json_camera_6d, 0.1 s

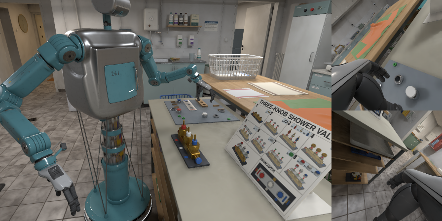R -342 312 683, -1 93 36, 80 22 -56, 96, tips 15 -12 123, 21 106 124, 4 106 125. L 266 -72 1345, -1 93 36, -98 -7 16, 67, tips 15 -6 124, 24 -88 125, 6 -89 125. Base. Camera 1337, 1 -93 -36
{"right": {"position": [-0.342, 0.312, 0.683], "rotation": [0.599, -0.282, 0.749, 0.801, 0.220, -0.557], "gripper": 0.096, "thumb": [0.015, -0.012, 0.123], "index": [0.021, 0.106, 0.124], "middle": [0.004, 0.106, 0.125]}, "left": {"position": [0.266, -0.072, 1.345], "rotation": [-0.176, 0.349, -0.920, -0.984, -0.070, 0.161], "gripper": 0.067, "thumb": [0.015, -0.006, 0.124], "index": [0.024, -0.088, 0.125], "middle": [0.006, -0.089, 0.125]}, "base": [0.000, 0.000, 0.000]}

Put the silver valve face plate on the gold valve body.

{"right": {"position": [-0.342, 0.312, 0.683], "rotation": [0.599, -0.282, 0.750, 0.801, 0.221, -0.557], "gripper": 0.096, "thumb": [0.015, -0.012, 0.123], "index": [0.021, 0.106, 0.124], "middle": [0.004, 0.106, 0.125]}, "left": {"position": [0.258, -0.085, 1.397], "rotation": [-0.099, 0.352, -0.931, -0.995, -0.043, 0.090], "gripper": 0.068, "thumb": [0.015, -0.005, 0.124], "index": [0.024, -0.088, 0.125], "middle": [0.006, -0.089, 0.125]}, "base": [0.000, 0.000, 0.000]}
